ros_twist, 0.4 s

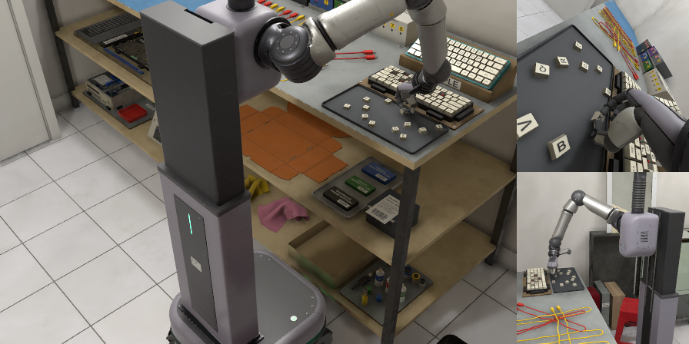R 454 -193 11, 0 0 -100, 34 94 0, 5, tips 14 26 90, 15 50 92, 6 37 54, -8 34 49. Base. Camera -784 -1043 976, 50 60 -62, 75 -66 -4

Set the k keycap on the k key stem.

twist: {linear: {x: 0.060, y: -0.005, z: 0.078}, angular: {x: 0.02, y: -0.01, z: -0.74}}
gripper: {position: 0.000}
thumb: {thumb_x: 0.000, thumb_y: 0.000, thumb_z: 0.000}
index: {index_x: 0.000, index_y: 0.000, index_z: 0.000}
middle: {middle_x: 0.000, middle_y: 0.000, middle_z: 0.000}
ring: {ring_x: 0.000, ring_y: 0.002, ring_z: -0.002}
cmd_vel: {linear: {x: 0.000, y: 0.000}, angular: {z: 0.000}}
